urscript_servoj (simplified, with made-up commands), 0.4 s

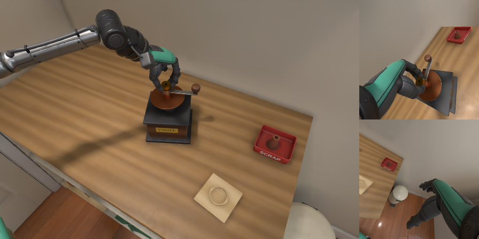R joints 104 57 -58 124 -102 103 -119, 441 -170 1131, 0 0 -100, 100 0 0, 96, tips 15 -12 123, 21 106 124, 4 106 125, -13 107 122, -28 104 102. L joints 132 74 -116 98 89 -60 16, 564 367 1016, 0 1 -100, -99 15 0, 19, tips 15 -31 124, 23 -64 125, 6 -65 125, -10 -42 56, -22 -42 51. Torso joints 216. Base. Camera 270 3 1429, 43 46 -78, 70 -71 -3
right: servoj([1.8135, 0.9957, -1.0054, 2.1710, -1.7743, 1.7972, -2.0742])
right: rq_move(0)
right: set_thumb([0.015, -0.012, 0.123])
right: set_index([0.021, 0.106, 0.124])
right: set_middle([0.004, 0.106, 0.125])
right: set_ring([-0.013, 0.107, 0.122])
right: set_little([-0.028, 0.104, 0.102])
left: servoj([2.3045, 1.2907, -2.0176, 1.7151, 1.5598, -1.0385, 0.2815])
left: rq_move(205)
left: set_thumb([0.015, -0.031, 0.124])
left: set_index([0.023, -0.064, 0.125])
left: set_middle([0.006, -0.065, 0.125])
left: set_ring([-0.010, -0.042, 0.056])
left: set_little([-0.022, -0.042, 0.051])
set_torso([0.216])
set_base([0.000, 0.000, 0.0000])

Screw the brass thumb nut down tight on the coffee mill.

left: servoj([2.1315, 1.1566, -1.8948, 1.3107, 2.2046, -1.2344, -0.9122])
left: rq_move(243)
left: set_thumb([0.016, -0.057, 0.114])
left: set_index([0.022, -0.052, 0.121])
left: set_middle([0.005, -0.053, 0.120])
set_base([0.000, 0.000, 0.0003])
